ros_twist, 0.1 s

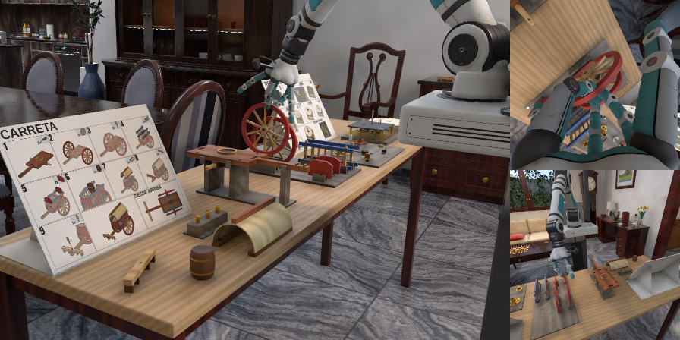R 671 -214 1025, 38 -1 -93, -2 -100 0, 6, tips 0 -11 146, 98 -32 141, 6 9 147, -6 9 146, -99 -32 140. Base. Camera -82 1272 1276, 46 -85 -27, -88 -48 3

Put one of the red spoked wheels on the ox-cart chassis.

twist: {linear: {x: -0.005, y: 0.126, z: 0.130}, angular: {x: 0.00, y: 0.00, z: 0.00}}
gripper: {position: 0.005}
thumb: {thumb_x: 0.000, thumb_y: 0.000, thumb_z: 0.000}
index: {index_x: -0.019, index_y: 0.016, index_z: 0.011}
middle: {middle_x: 0.000, middle_y: 0.000, middle_z: 0.000}
ring: {ring_x: -0.012, ring_y: -0.005, ring_z: 0.003}
little: {little_x: 0.027, little_y: 0.012, little_z: 0.014}
cmd_vel: {linear: {x: 0.000, y: 0.000}, angular: {z: 0.00}}
